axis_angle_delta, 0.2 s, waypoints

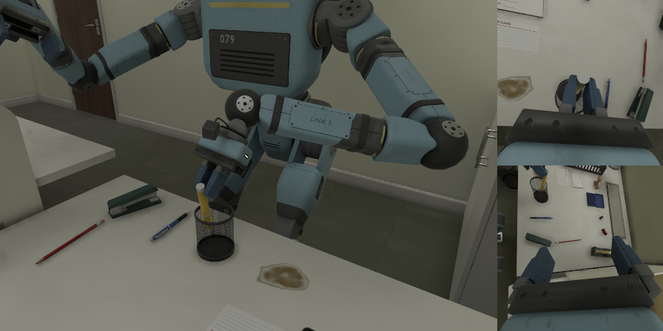R 670 -175 406, 26 73 -64, 90 5 43, 94. L 599 222 164, 62 -9 -78, 0 -99 11, 15. Camera 1038 608 486, -75 -50 -43, -55 83 0

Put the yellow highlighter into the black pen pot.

right position: 0.0 0.0 0.0
left position: -1.0 -0.4 -3.2; rotation: -0.92 0.39 0.02 0.1; gripper: 0.0
